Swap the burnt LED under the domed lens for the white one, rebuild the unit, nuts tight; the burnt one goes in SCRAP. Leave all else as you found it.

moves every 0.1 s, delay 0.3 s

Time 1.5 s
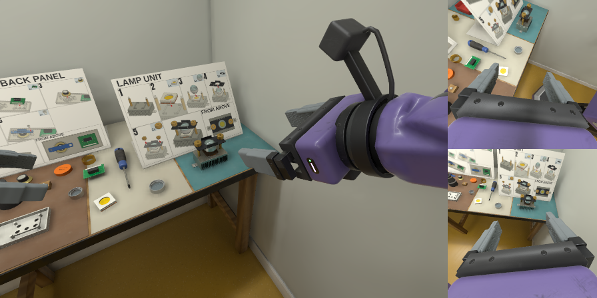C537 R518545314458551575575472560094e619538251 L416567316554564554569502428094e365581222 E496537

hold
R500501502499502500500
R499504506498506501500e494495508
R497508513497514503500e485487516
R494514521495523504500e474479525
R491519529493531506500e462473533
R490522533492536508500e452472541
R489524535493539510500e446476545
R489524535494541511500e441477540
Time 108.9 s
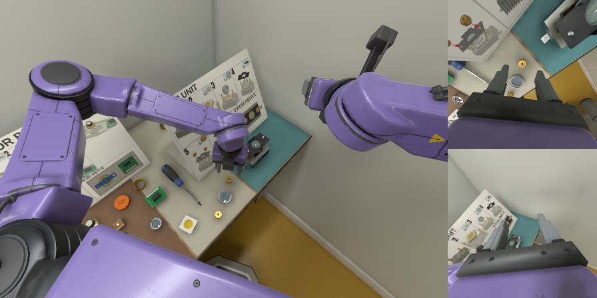C556 R554579339513548587599500485062e615536245 L504646329501600504599500484056e424561325 E518556

R481568503510515499500 L490439542525514494500
R475564504506523500500 L490438542525515492500
R468561505501529501500 L491438542525515491500
R462558507494532503500 L491437542525515490500
R456555509487533506500 L491437541524515489500
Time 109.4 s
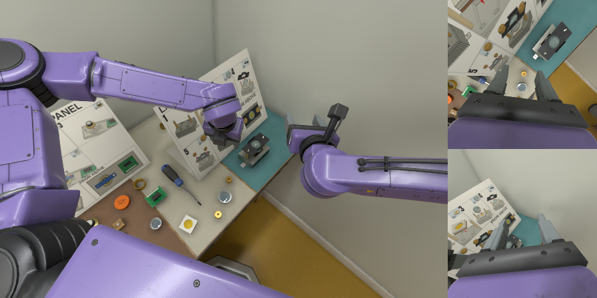C556 R550606342515533593599500484062e606547266 L501622343510595530595500469056e412551318 E518556

R453551511482531510500 L492439539523514489500
R453547513479528513500 L493442536521513489500
R459540513480523514500 L495453529517511490500
R467533512483517513500 L496465521513508492500
R479523509488511510500 L498480512
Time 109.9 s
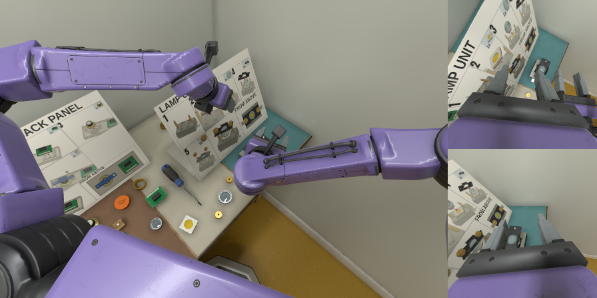C556 R536628346548544575584501446062e577562286 L499598359532578554587499450056e399551309 E518556

R489515506 L500490506
L501496502
hold
R500501501
hold
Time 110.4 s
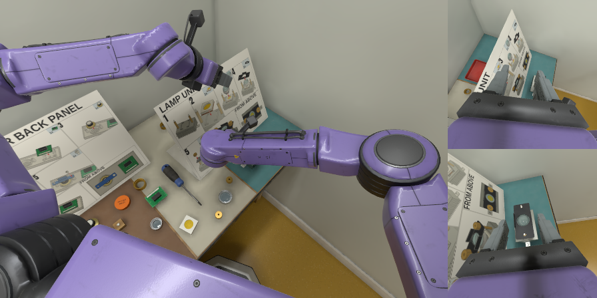C556 R525639350554563555571500430062e567573289 L497587366543567561582500442056e395553306 E518556

hold
hold
hold
R504504503
R508509507
R512514511
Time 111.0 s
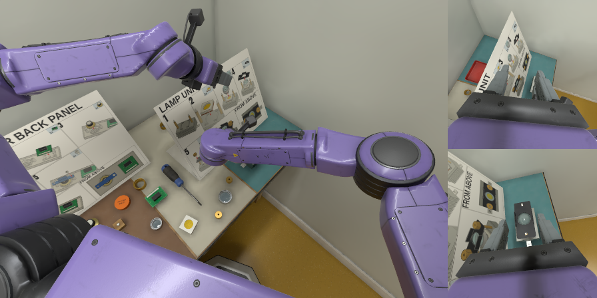C556 R525639350554564555571500430062e567573289 L497587366543567561582500442056e394553306 E518556

R514517513
R513516513500501501500
R512514511
R509509508
R506506505500500500500
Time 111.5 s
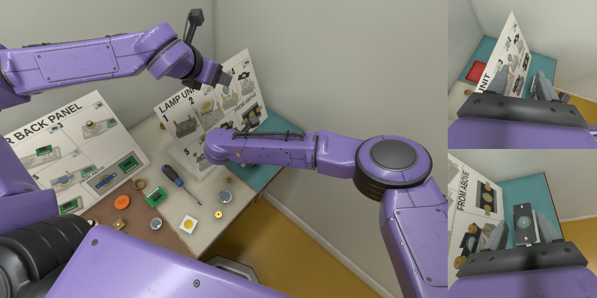C556 R528643354554564555571500430062e568577289 L497587366543567561582500443056e394553306 E518556

R503504503
R502502502500500500475
hold
R500500500
hold
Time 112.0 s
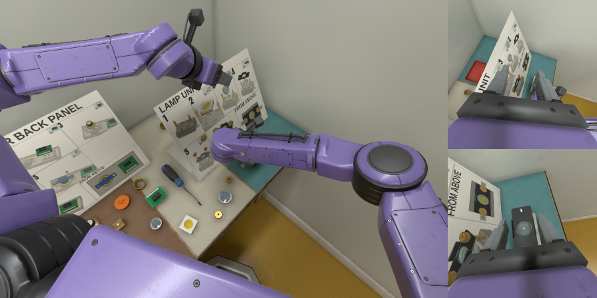C556 R531647356554565554571500429061e569579288 L497587366543567561582500443056e394553306 E518556

R500499500
R500493500
R500486500500499500500
R504474503500497500500
R509468507500493500500
R520470516500485500500
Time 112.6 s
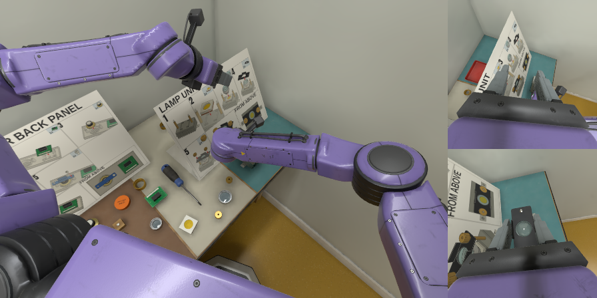C556 R531645357554565554571500429047e569578288 L497587366543567561582500443056e394553306 E518556

R530478525500477500500
R542490534500468500500
R549500540500461500500
R553507542500458500500
R553510541501457500500
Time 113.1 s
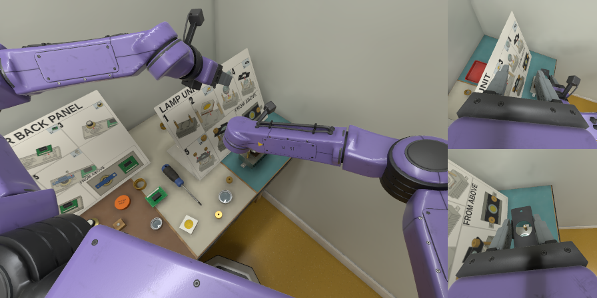C556 R539636364541565564584500446047e584573285 L497587366543567561582500442056e395553306 E518556

R548517536501461501500
R541524530502467501500
R529536521502477501500
R518546513502485500500
R509554506
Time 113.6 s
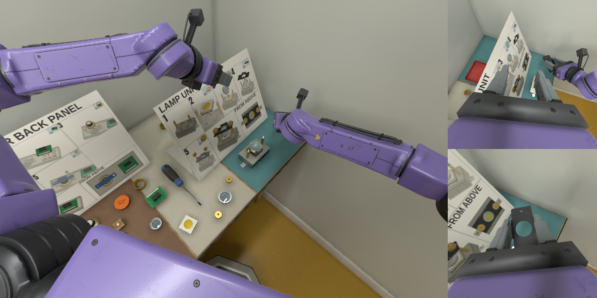C556 R558641379503566575600500496047e604580273 L497587366543567561582500442056e394553306 E518556

R504556502
R501549499
R500539498
R500525499
R499515499
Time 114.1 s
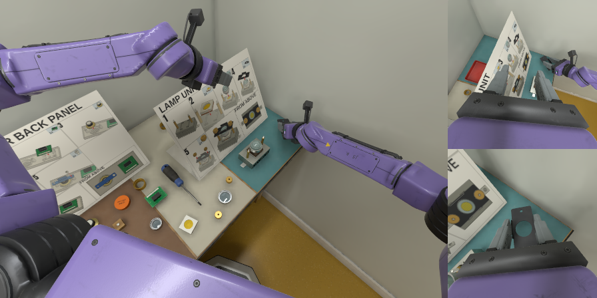C556 R563660382493564576600500509047e603591272 L497587366543567561582500443056e394553306 E518556

hold
hold
hold
hold
R501501500500500501515
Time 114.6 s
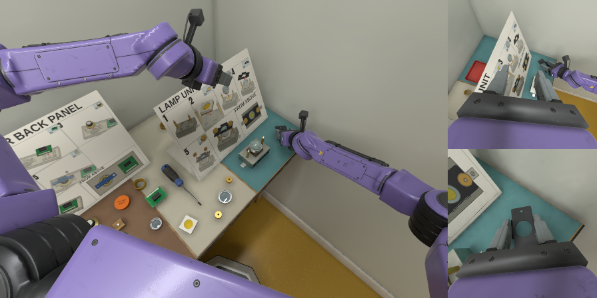C556 R563666382493564576600500509047e601595272 L497587366543567561582500443056e394553306 E518556

hold
R501501500
R500500500500500500500
R500498499
R500495496
R501487491
R502476485
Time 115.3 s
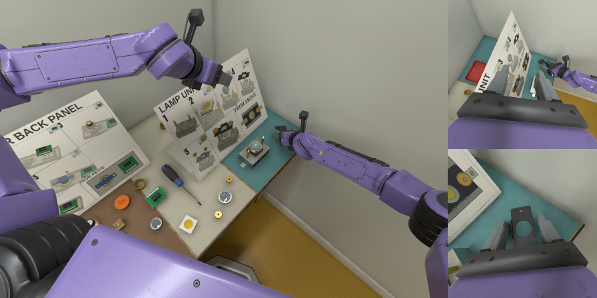C556 R563666382493564576600500509062e601595272 L497587366543567561582500443056e394553306 E518556

R502463481
R502452480
R498448480500502500500
R492450479500505500500e517478489
R481460478501511500496e506483498
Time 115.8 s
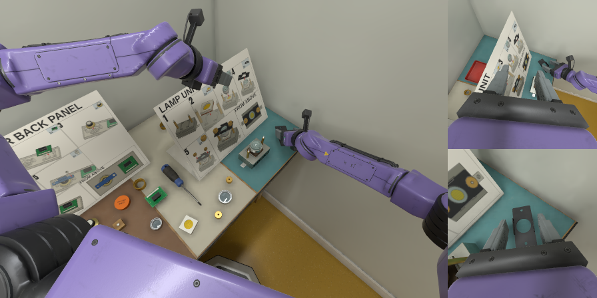C556 R563659377493564576600500509062e608589269 L497587366543567561582500442056e394553306 E518556

R470471476501518500500e493490509
R459482473503524500500e477496522
R450491470504530500500e460497534
R445496468504534499500e444496542
R443498466503537499500
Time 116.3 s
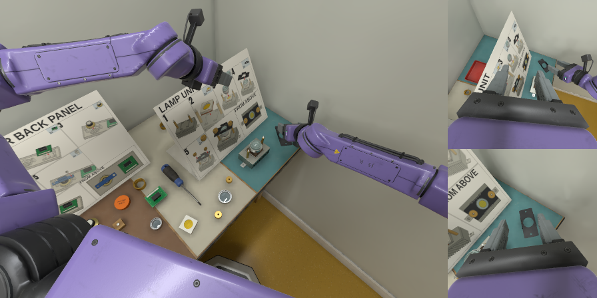C556 R558642369502564577600500497062e610582269 L497586366543567561582500442056e394553306 E518556

R443499465501537499500
R444500465500536500500
R450502469499532501500
R458504474498526501500
R470505481498519501500
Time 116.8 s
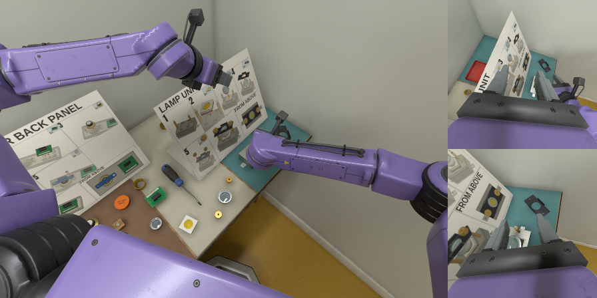C556 R537641357536561570589500454058e585580284 L497587366543567561582500443056e394553306 E518556

R482506488
R491505493
hold
hold
hold
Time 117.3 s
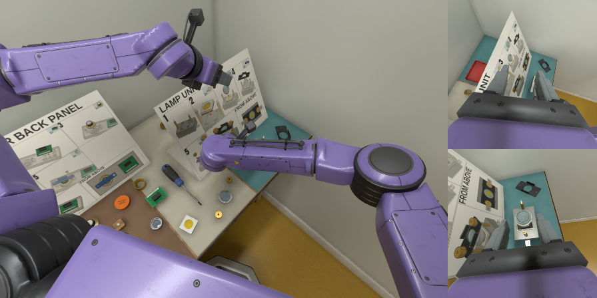C556 R524643349554563556572500430058e567580288 L497587366543567561582500443056e395553306 E518556

hold
R504506504
R509512509
R515519514
R517522516
R517521516
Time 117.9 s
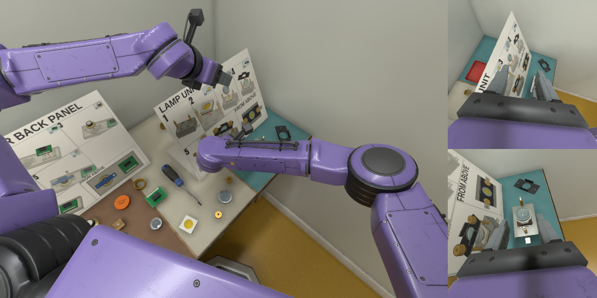C556 R524644349555563555571500430058e567581288 L497587366543567561582500443056e394553306 E518556

R514517513499500501500
R510512510
R507508506
R504504504500500500500
R502502502501500500477
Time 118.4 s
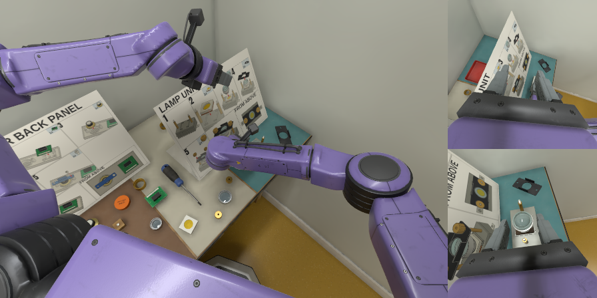C556 R530651355555563555571500430058e569587287 L497587366543567561582500443056e394553306 E518556

hold
hold
hold
R500499500
R500494500
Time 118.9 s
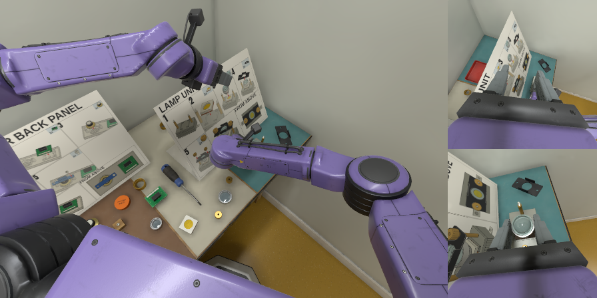C556 R531653356554563555571500430045e569588287 L497587366543567561582500443056e394553306 E518556

R500485500
R500470500
R500457499500499500500
R499451494500495500500
R496454489500489500500
R492467477500478499500
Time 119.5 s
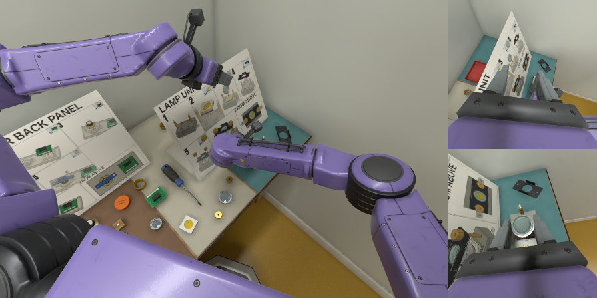C556 R531648356554563555571500430045e571583287 L497587366543567561582500443056e394553306 E518556

R487481465500466499500
R483495453500456500500
R480506445500450500500
R480516445500452501500
R481526451500458500500
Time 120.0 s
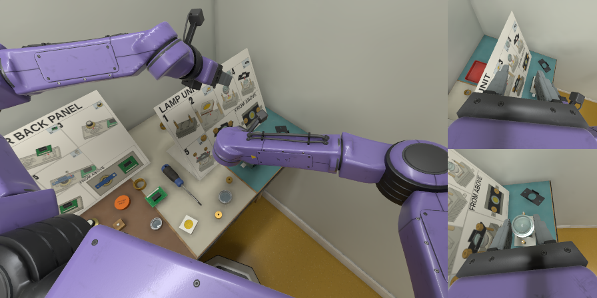C556 R528634349539563567587500450045e585574284 L497587366543567561582500442056e395553306 E518556

R486538464500470501500e530528478
R490549476499481500500
R494556487499490500500
R497556494
R499548497
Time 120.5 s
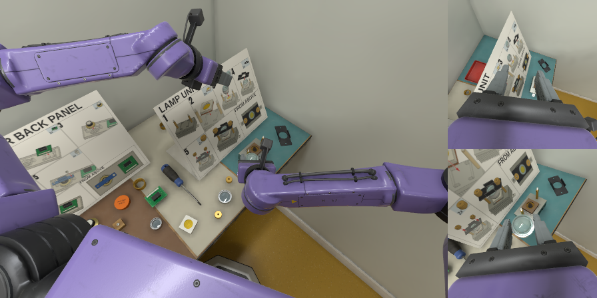C556 R521642331498563578600500503045e601581276 L497586366543567561582500442056e394553306 E518556

R500537498
R500524498
R500514499
R500507500
R500503500
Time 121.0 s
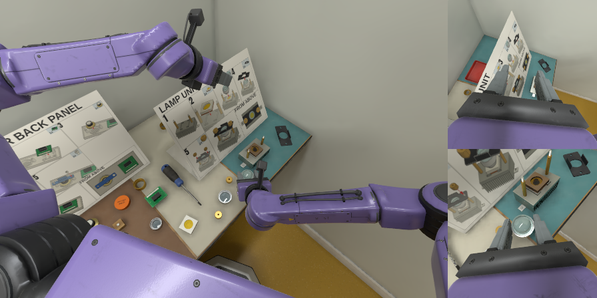C556 R520661329493563577600500509045e599592274 L497587366543567561582500443056e394553306 E518556

hold
hold
R500500499500500500513
hold
R500500500
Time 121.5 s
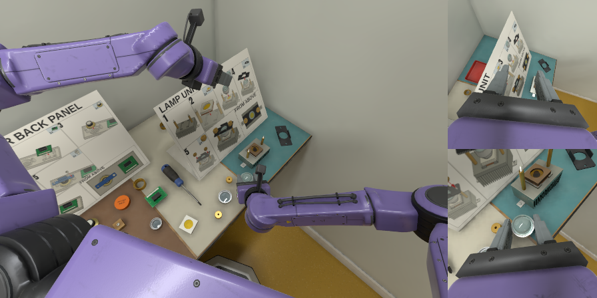C556 R520663329493563577600500509045e599593274 L497587366543567561582500443056e394553306 E518556

hold
R500498498 L502503499
R501495495 L505510497500501500500
R501486490 L512523492500502500500
R502474484 L519538488500504500500
R502461480 L526552483500505500500
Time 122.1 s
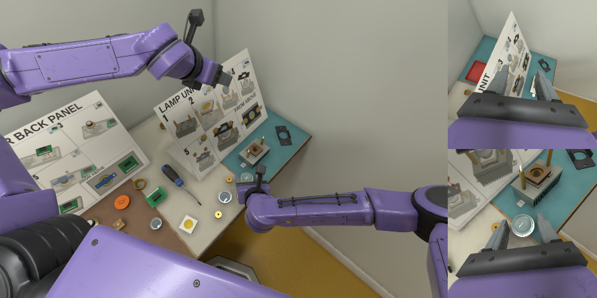C556 R520663328493563577600500509058e599592274 L498587366543567561582500442056e395553306 E518556

R500451477500499500500 L531560481500506500500
R492449475500495500497 L533565479500506500500e523516523
R481454472499489500500 L534566478500506500500e526521525
R466464469498481500500 L534567478500506500500
R452475465498473500500 L533567478500506499500
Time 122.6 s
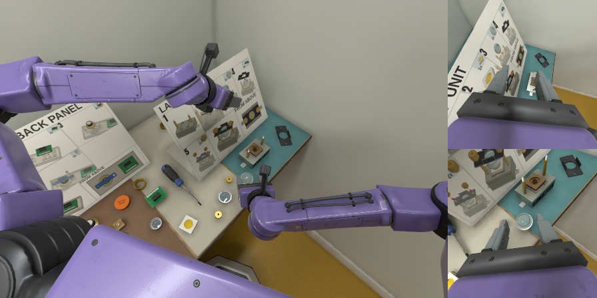C556 R520649321492563577599500511055e603584274 L507606360546567558578500438056e401556312 E518556

R440483462498467499500 L532567479500506499500
R434489459498464499500 L530566482500505499500
R430491457497462499500 L525561486500504500500
R429493456497461499500 L518553492500503500500
R430493456497461499500 L512541496
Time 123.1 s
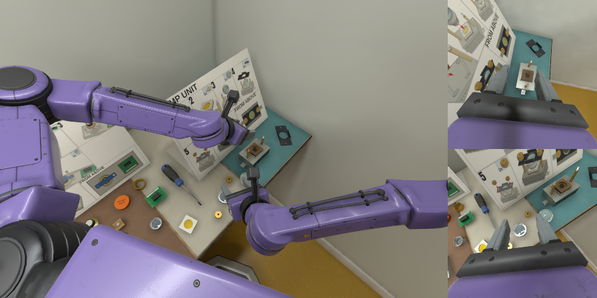C556 R502638308467565568590500543055e601579276 L520632352551567554573500432056e413566322 E518556

R433493456498462498500 L507528499
R441493461498466499500 L503516500
R455495469499474499500 L501508500
R470496479499482500500
R483498488
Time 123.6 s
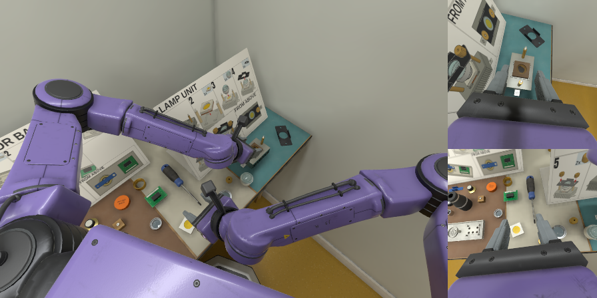C556 R476636291441569542558500581055e588577283 L525648350552567553571500430056e421575325 E518556

R493499495
hold
hold
hold
L503505504
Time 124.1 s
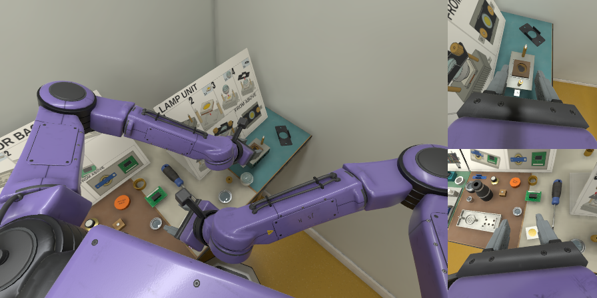C556 R468635286435569532545500589055e584576285 L525649350552567553571500430056e421575325 E518556

L507510507
L511515511500501500500
L513517513
L513516513
L511513511
L508509508
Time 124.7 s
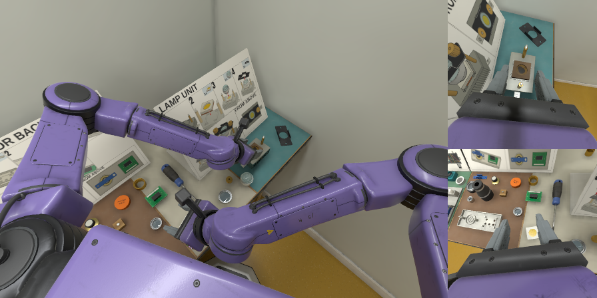C556 R468635286435569532545501589055e584576285 L527652353552567553571500430056e424578326 E518556

L505506505
L503504503
L501502501500500500477
hold
L500500500
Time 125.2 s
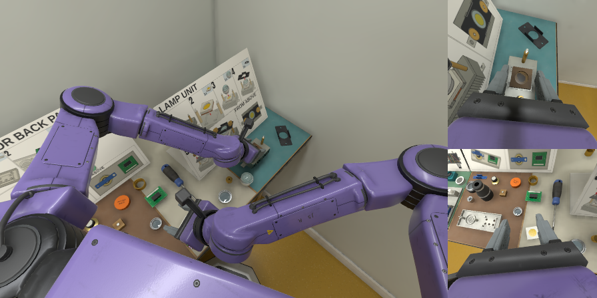C556 R468635286435569532545501589055e584576285 L531656356552567552571500429056e428580326 E518556

hold
L500499500
L500493500
L500484500
L500467500
L499453500
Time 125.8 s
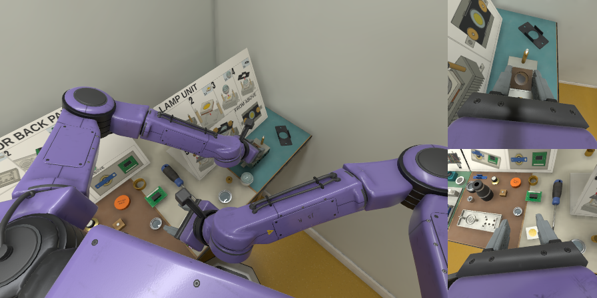C556 R468635286435569532545501589055e584576285 L531656356552567552571500429043e428580326 E518556

L496440503501499499500
L491434506502498498500
L483431513504496496500
L475431519505494495500
L467430525507493494500
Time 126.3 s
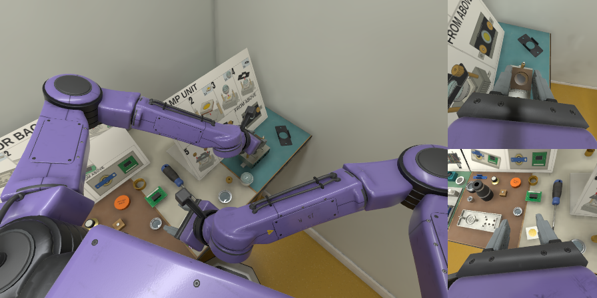C556 R468635286435569532545501589055e584576285 L530639357552566553571500430043e424570326 E518556

L461430529508492493500
L458430531509491493500
L456431532509491493500
L455435534509491494500
L453442537509492494500
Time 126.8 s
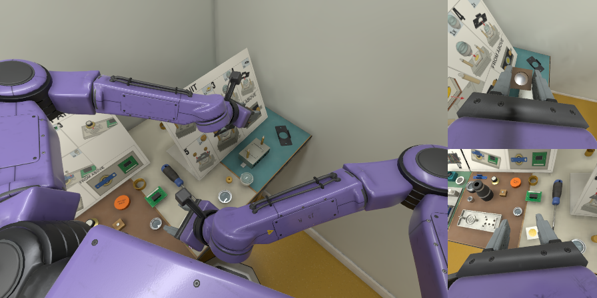C556 R468635286435569532545501589055e584576285 L518612367552557563577500437043e409560319 E518556

L451454541508493495500
L447467546506495496500
L444480552505497496500
L441490556504499497500
L440496558504499497500
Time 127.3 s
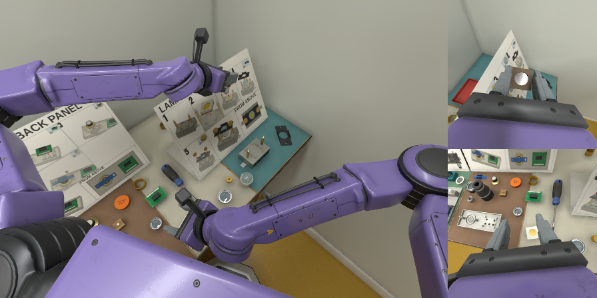C556 R468635286435569532545501589055e584576285 L500591382549546574583500445043e395559309 E518556

L441500557
L445508553
L450517548501500500500
L458530539498500502500e503507505
L466543532495500504500
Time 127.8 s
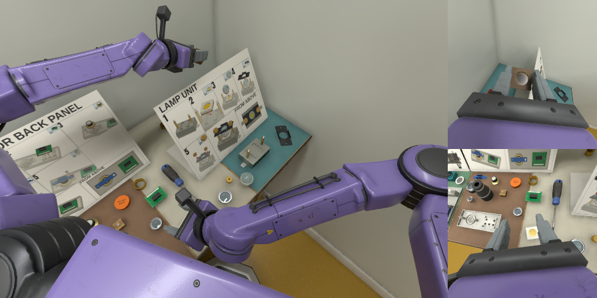C556 R469635286435569532545501589055e584576285 L478589403550541576584499446043e390562304 E518556

L475558522492499506500
L482570515489499507500
L488579509487500508500
L491582506487500508500
L493581503488500508500
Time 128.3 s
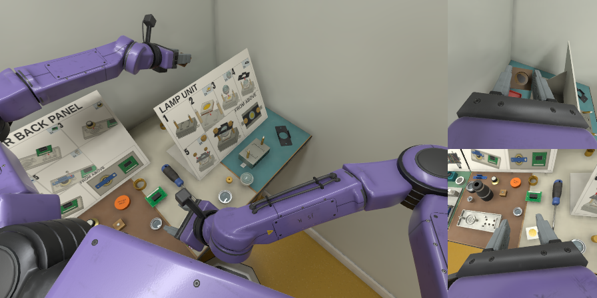C556 R469635286435569532545501589055e584577285 L465607416547549573584500446043e393565307 E518556

L494576502489500507500
L495562501492500506500
L497548500495500504500
L499532500
L499520499
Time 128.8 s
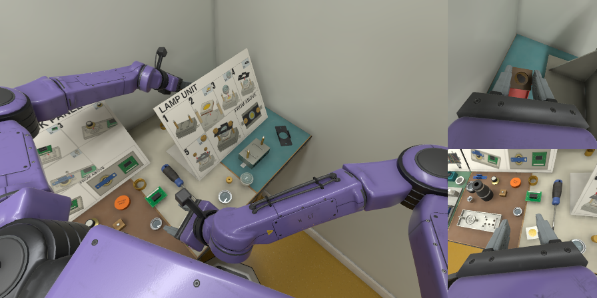C556 R468635286435569532545501589055e584576285 L462637418542564564584499446043e401571314 E518556

L500510499
hold
hold
hold
L500500500
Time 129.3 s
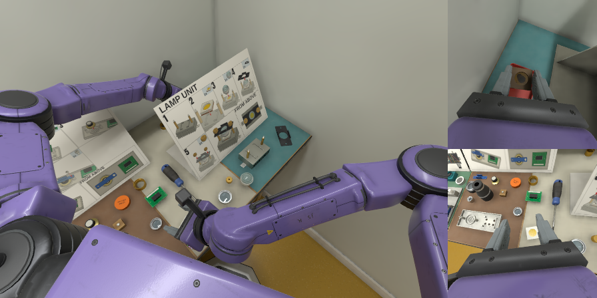C556 R468635286435569532545501589055e584577285 L461646418541566563584500446043e403574316 E518556

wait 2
L502504501
L504510502499500500500
L507521505
L509530506499499500500
L509537506
L507538505
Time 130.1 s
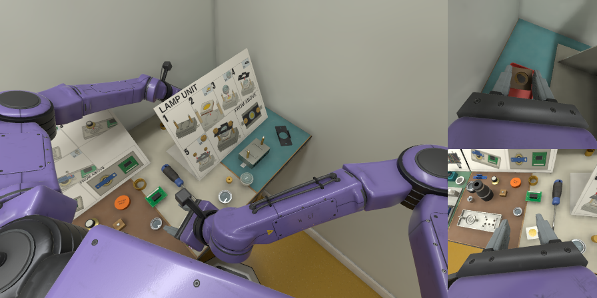C556 R469635286435569532545501589055e584577285 L462648418541567562584500446043e405575317 E518556

L504533503
L502526501
L501517500
L500511500
hold
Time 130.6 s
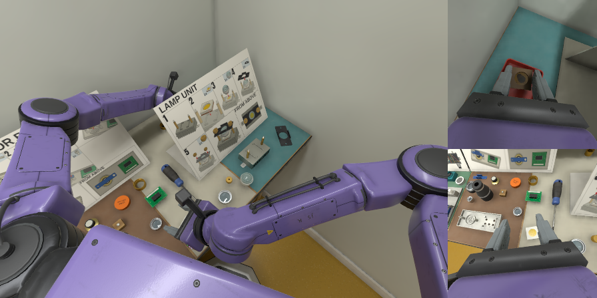C556 R468635286435569532545501589055e584576285 L465661420540567562584499446043e411584320 E518556

hold
hold
hold
L500501499500500500510
L500501499500500500507
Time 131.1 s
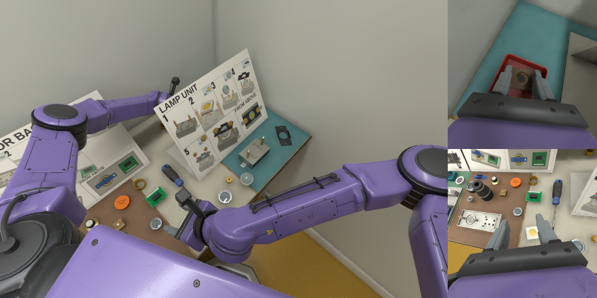C556 R468635286435569532545501589055e584577285 L465665420540567563584500446043e412586320 E518556

hold
L500499500
R503501500 L500496500
R509505500 L500492499
R517512500 L498482497
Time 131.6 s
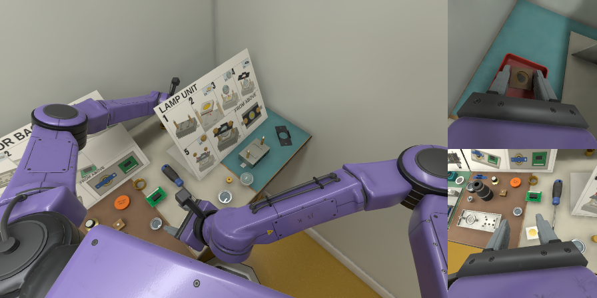C556 R468635286435569532545501589055e584577285 L465665420540567563584500446050e412586320 E518556

R525522500 L495469492
R526532501 L492456487
R520541501 L489447482
R512544500 L490441481501500499500
R505542500 L493437484503500498500
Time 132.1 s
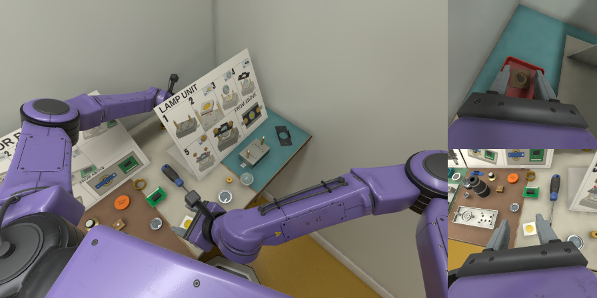C556 R475641286435569532545501589055e590579282 L464657418540567563584500446050e408579319 E518556

R501534501 L498433490505500497500
R500524501 L505430497508500495500
R500514500 L510426503510500494500
R500507500 L513425506511500493500
R500503500 L515425507511500492500
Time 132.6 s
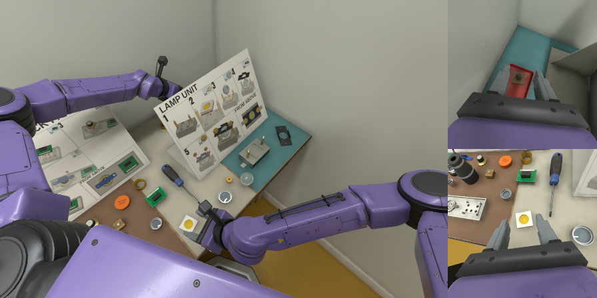C556 R478656287435569532545501589055e592590280 L461633414541563566585500447050e397567311 E518556

L515426507512501492500
L518431503511501493500
L522439497510500494500
L528450488507500496500
L534460479505500497500
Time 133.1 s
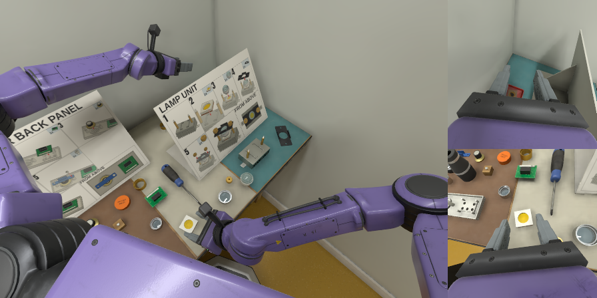C556 R477658287435569532545501589055e591591279 L467604416547548574584500446050e393562308 E518556

L540472470
L545483461501500499500
L549492455499500500500
L551497451498500501500
L549499450497498502500
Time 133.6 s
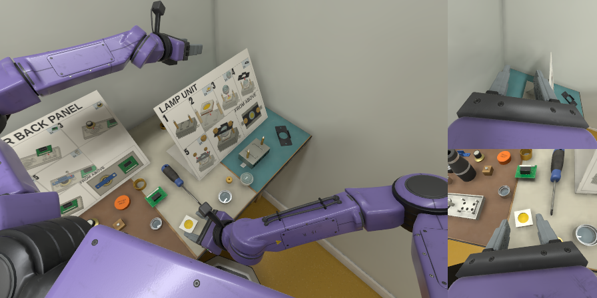C556 R477658287435569532545501589055e591591279 L480589408549541577584500446050e393560307 E518556

L545500450495496503500
L535500452493491504484
L523501454490485505500e524480512
L508502456487477506500
L494502458483469506500
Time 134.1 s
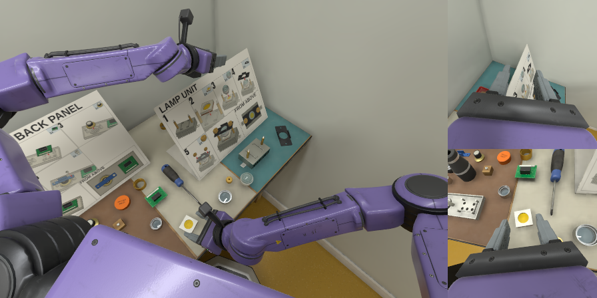C556 R477658287435569532545501589055e591591279 L498589389545546577586500450035e398555310 E518556

L481502460480462506500
L471502460476456504500
L465502460474453502500
L463501458473451499500
L463501457473450495500
